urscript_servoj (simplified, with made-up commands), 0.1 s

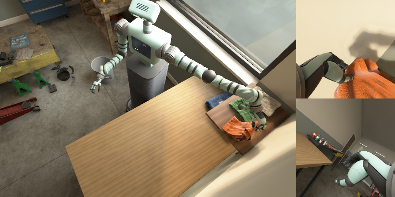R joints -1 8 -10 110 18 -37 21, 486 -163 173, 57 26 -78, 81 0 59, 42, tips 13 12 105, 18 67 105, 4 67 105. L joints -6 84 70 36 62 -70 6, 148 939 457, 16 31 -94, -43 -83 -35, 7, tips 13 -25 105, 18 -51 108, 4 -39 98. Torso joints 378. Base. Camera 788 598 1342, -39 -28 -88, -61 79 3
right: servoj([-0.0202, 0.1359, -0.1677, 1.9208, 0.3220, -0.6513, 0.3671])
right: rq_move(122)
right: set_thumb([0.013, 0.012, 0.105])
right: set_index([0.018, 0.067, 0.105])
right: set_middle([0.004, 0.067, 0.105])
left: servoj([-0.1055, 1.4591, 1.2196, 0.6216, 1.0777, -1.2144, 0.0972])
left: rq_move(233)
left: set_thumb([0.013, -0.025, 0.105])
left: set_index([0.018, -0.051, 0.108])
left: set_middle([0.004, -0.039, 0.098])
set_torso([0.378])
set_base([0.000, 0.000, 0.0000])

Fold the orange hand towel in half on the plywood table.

right: rq_move(120)
right: set_index([0.017, 0.067, 0.105])
left: servoj([-0.1058, 1.4959, 1.2323, 0.6090, 1.0852, -1.2449, 0.1066])
left: rq_move(255)
left: set_thumb([0.013, -0.029, 0.105])
left: set_index([0.018, -0.053, 0.108])
left: set_middle([0.004, -0.036, 0.097])
set_base([0.000, 0.000, -0.0002])
